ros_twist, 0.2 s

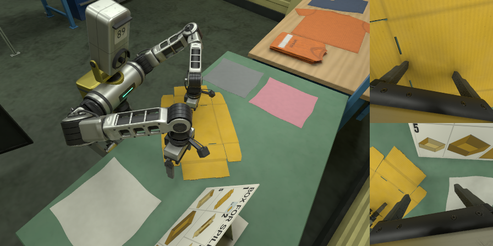R 506 -231 1013, 0 0 -100, 0 -100 0, 110. L 387 142 835, 1 0 -100, 19 -98 0, 110. Base. Camera 674 -552 1622, -28 59 -76, 89 45 2

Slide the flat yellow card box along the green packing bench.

right_twist: {linear: {x: 0.000, y: 0.000, z: 0.000}, angular: {x: 0.00, y: 0.00, z: 0.00}}
right_gripper: {position: 0.110}
left_twist: {linear: {x: 0.046, y: -0.029, z: -0.001}, angular: {x: -0.01, y: 0.04, z: -0.38}}
left_gripper: {position: 0.110}
cmd_vel: {linear: {x: 0.000, y: 0.000}, angular: {z: 0.00}}
